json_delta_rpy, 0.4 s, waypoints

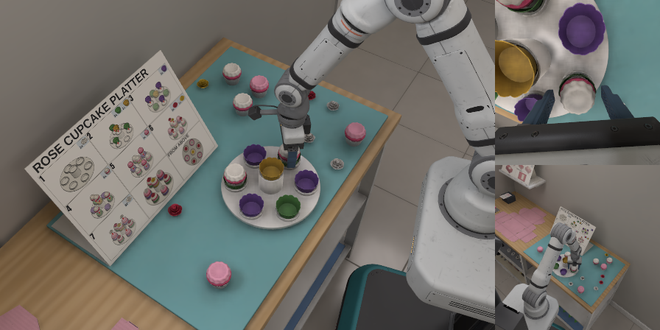R 502 -66 68, 0 -1 -100, 41 -91 0, 71. Camera 325 736 1096, 20 -56 -80, -95 -32 -1

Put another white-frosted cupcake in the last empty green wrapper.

{"arm": {"position": {"x": 0.9, "y": -1.2, "z": 21.2}}}
